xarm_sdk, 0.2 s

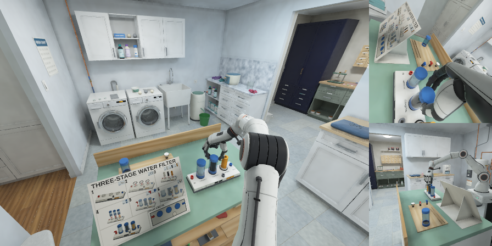R 670 -184 1024, 0 1 -100, 51 86 1, 49, tips 22 29 177, 34 100 178, 9 100 178, -14 57 90, -30 56 82. Base. Camera 31 137 1644, 86 -18 -48, -20 -98 0
arm.set_servo_cartesian([670.4, -184.4, 1023.8, 179.5, 0.0, 149.4])
arm.set_gripper_position(307)
arm.move_thumb(21.9, 29.4, 176.5)
arm.move_index(33.9, 100.0, 178.1)
arm.move_middle(9.0, 100.1, 177.7)
arm.move_ring(-13.7, 56.9, 90.5)
arm.move_little(-29.9, 55.5, 81.7)
base.move(0.0, 0.0, 0.0)

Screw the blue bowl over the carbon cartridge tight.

arm.set_servo_cartesian([670.8, -184.2, 1021.9, 179.6, -0.3, 136.8])
arm.set_gripper_position(214)
arm.move_thumb(22.8, 46.6, 173.7)
arm.move_index(32.9, 90.4, 176.3)
arm.move_middle(9.0, 92.5, 175.9)
arm.move_ring(-13.7, 57.0, 86.5)
arm.move_little(-28.9, 56.6, 77.8)
